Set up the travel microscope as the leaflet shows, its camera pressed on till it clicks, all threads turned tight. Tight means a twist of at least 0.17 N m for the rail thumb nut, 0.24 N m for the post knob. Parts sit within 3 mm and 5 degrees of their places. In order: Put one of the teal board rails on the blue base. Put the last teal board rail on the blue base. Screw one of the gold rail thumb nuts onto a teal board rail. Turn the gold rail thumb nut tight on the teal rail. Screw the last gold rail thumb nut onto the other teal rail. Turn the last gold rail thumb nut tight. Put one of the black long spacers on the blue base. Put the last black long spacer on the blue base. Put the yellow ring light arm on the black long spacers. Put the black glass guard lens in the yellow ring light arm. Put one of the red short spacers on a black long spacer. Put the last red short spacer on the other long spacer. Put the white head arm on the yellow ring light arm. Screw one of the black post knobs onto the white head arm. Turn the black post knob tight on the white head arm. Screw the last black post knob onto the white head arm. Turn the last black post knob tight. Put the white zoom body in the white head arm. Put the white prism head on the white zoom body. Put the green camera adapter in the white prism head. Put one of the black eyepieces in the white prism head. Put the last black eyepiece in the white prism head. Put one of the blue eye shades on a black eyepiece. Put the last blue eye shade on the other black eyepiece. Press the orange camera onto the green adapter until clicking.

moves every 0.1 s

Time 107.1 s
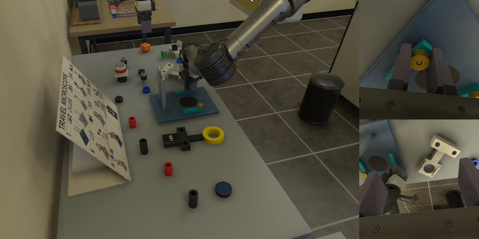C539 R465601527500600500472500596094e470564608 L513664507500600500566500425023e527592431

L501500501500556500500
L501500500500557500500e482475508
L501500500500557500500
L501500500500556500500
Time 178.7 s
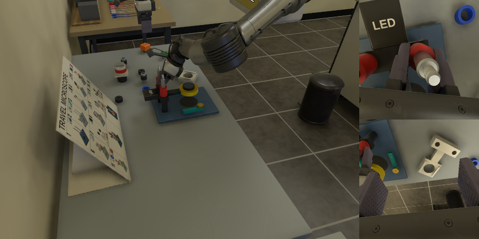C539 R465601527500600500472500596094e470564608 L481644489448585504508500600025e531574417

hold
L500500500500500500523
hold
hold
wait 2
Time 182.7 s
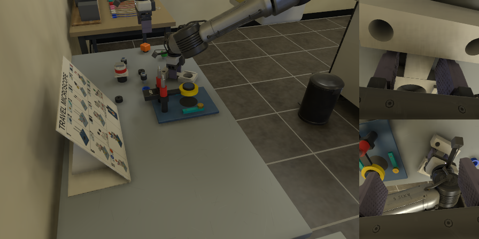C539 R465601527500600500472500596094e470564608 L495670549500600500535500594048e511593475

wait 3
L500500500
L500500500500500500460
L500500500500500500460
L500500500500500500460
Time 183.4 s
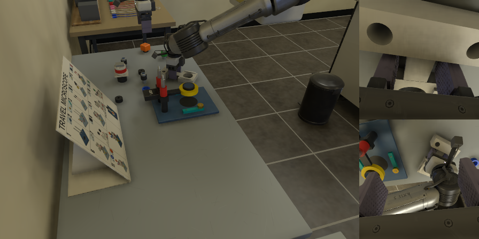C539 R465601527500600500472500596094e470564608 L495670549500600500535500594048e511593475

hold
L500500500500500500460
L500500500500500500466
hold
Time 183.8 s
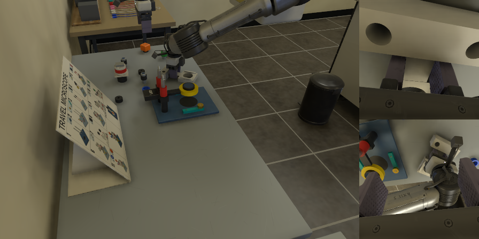C539 R465601527500600500472500596094e470564608 L494671549500600500535500594032e511593475

hold
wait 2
L502488499
L505475496500499500500
L514466487500495500500
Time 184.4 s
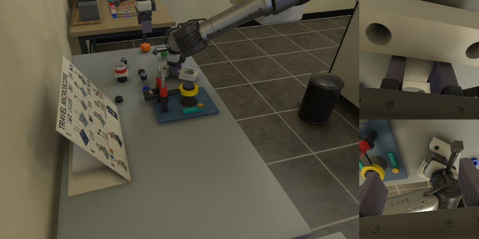C539 R465601527500600500472500596094e470564608 L496664547500600500534500594031e510590473

L525464476500492500500
L532464471500490500500e499483462
L534464469500490500500e501483463
L534464470500489499500e504485465
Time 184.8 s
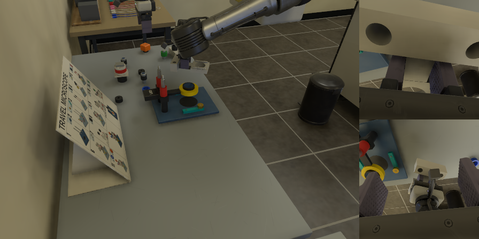C539 R465601527500600500472500596094e470564608 L509649535499600500520500598031e510584458

L533464470500489499500e506486466
L527464467500488500500e508484465
L519463464500487500500e510481462
L499463464500487499500e511476462
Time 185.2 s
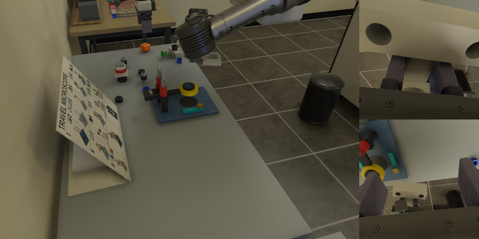C539 R465601527500600500472500596094e470564608 L519636524499600501505499600031e513577443

L480467465499487499500e511474465
L463472469499487500500e510475471
L456477473500488500500e509477477
L454480477500490500500
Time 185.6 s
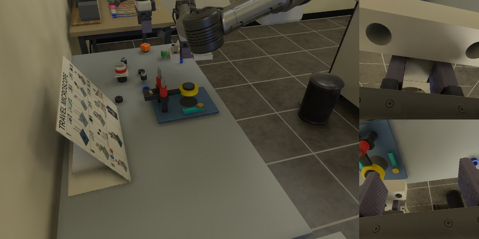C539 R465601527500600500472500596094e470564608 L504623509501600500485500599031e518567430

L456482478500491500500
L463486480500492501500
L472491481500493501500
L485497483500496500500
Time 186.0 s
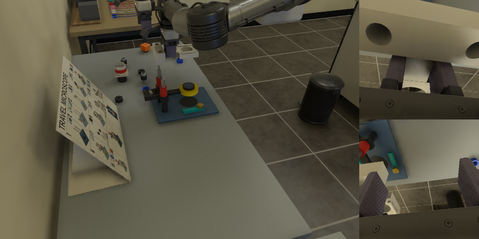C539 R465601527500600500472500596094e470564608 L490619501500600500474500597031e520562426

L494502486500498500500
L499502492
hold
hold
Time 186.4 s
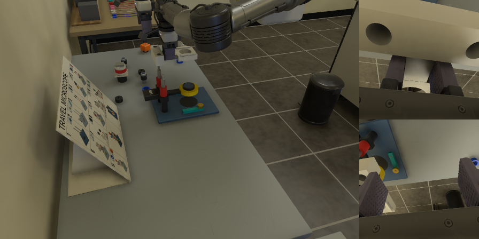C539 R465601527500600500472500596094e470564608 L490619498500600500473500596031e522563423

hold
L501500493
L503501487
L505502483
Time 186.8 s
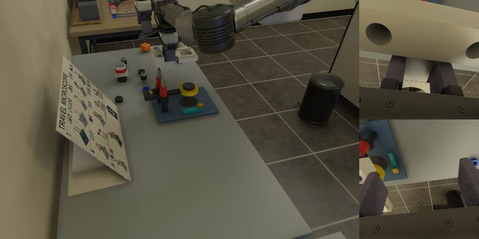C539 R465601527500600500472500596094e470564608 L491620494500600500473500596031e524563421

L505502483
L504501484
L504501484
L504502484e511496488
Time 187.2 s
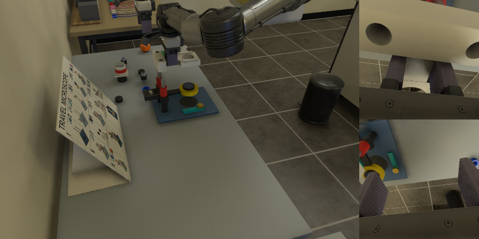C539 R465601527500600500472500596094e470564608 L493621487500600500473500596031e529563416

L504504485
L502507490
L501511495
L500513499
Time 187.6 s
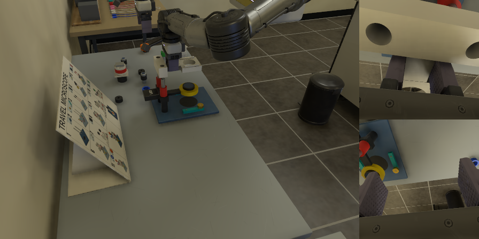C539 R465601527500600500472500596094e470564608 L494625484500600500473500596031e532563413

L500512500
L500511500
L500511500
L500514500
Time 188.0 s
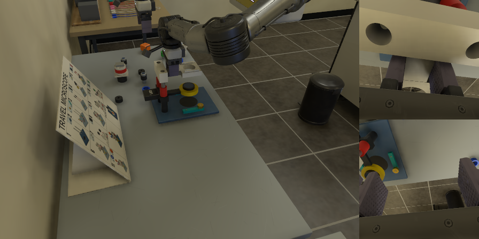C539 R465601527500600500472500596094e470564608 L494631484500600500473500596031e532567414

L500516500
L500515500
L500512500
L500506500
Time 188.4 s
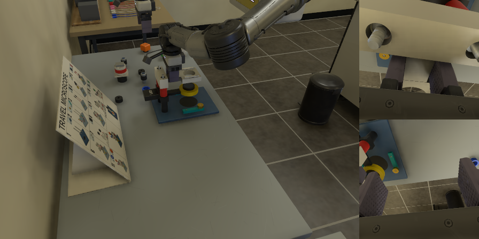C539 R465601527500600500472500596094e470564608 L494637484500600500473500596031e532570414

hold
hold
R498510505500492500460 L500500500500500500512
R495520510500483500460 L500499500
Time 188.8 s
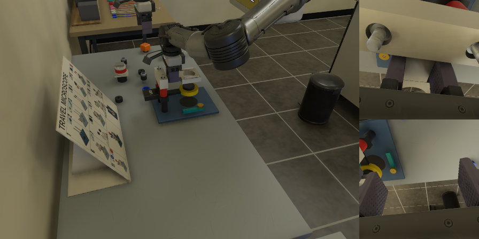C539 R464603528500600500465500594094e470564609 L494637484500600500473500596032e532571415

R493532516500475500460 L500489500
R491538520500469500500 L501478498e500485496
R490543522500465500500 L507472491500502500500
R489543522500464500465 L515473483500504500500
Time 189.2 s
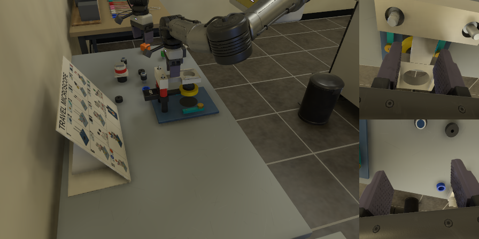C539 R460620537500600500427500569072e473570616 L495628482499600500475500597043e533566412

R490544522500464500500 L524484473500506500500
R491544522500464500500 L531496466500507500500
R490544522500463501500e507510513 L535503462500508499500
R490544522500463501500e506508511 L535506461500508499500
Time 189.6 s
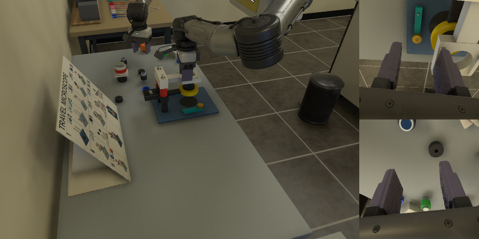C539 R456638546500600500403500522050e476576623 L509626468500600500485500599043e548562401

R490544522500464500500 L534507461500508500500
R490543522500464500500 L534508461500509500500
R491539520500467500500 L535508462499509500500e552493482
R492534517500472500500 L534508462499508499500e554492484
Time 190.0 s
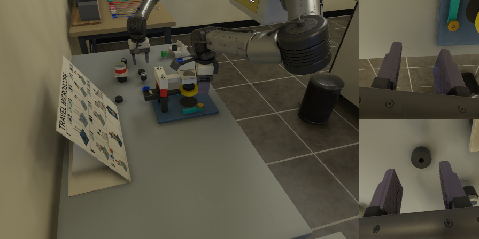C539 R452656555500600500404500474050e479581626 L523629451500600500498500600043e570560392

R494525512500479500500 L534508462500508499500e556492488
R496518509500485501500 L534508461500508500500
R498509505500491501500 L534507462500508500500
R499503502500497500500 L533508463500508500500
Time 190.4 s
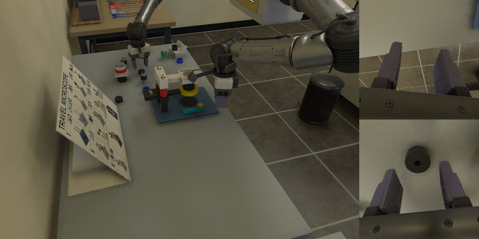C539 R450662558500600500410500455050e480583627 L538632436500600500510500600043e595557388

L530507466500507500500
L526506471499506500500
L520504478499505500500
L513504485500504500500
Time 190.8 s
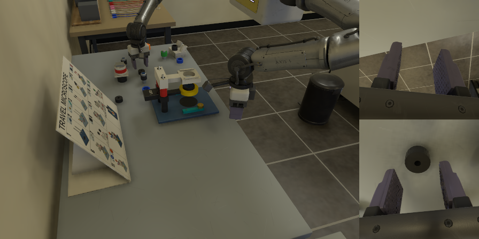C539 R450662558500600500410500456050e480583627 L548635424500600500518500598043e613555390

L506502492
L502501497
hold
hold
R502509497
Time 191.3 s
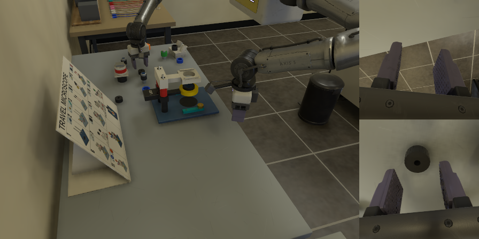C539 R450662558500600500410500456050e480583627 L549635423500600500519500598043e615554390

R504518494
R504522495
R502519498
R500512500
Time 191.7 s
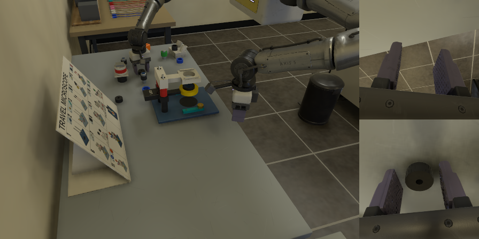C539 R451670556500600500410500456050e481587623 L549635423500600500519500598043e615554390

hold
hold
hold
R499499500500500500478
hold
